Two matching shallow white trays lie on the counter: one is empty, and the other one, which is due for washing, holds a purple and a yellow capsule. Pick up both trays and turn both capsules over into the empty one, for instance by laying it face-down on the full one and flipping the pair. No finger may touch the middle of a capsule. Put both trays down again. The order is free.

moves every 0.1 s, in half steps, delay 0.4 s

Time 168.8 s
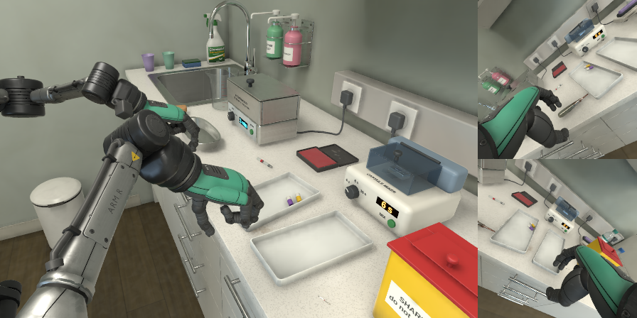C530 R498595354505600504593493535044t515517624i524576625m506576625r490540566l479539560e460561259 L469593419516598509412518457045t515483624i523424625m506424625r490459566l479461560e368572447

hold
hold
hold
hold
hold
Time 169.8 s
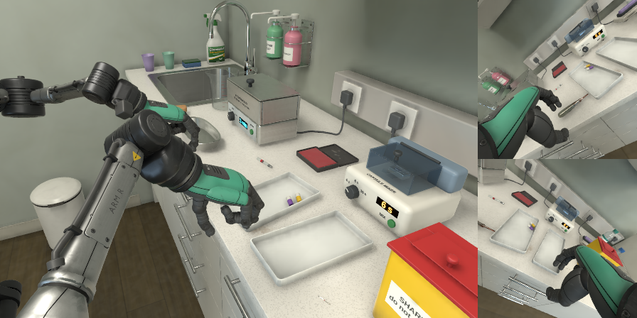C530 R498595354505600504593494535044t515517624i524576625m506576625r490540566l479539560e460561259 L469593419516598509412518457045t515483624i523424625m506424625r490459566l479461560e368572447

done
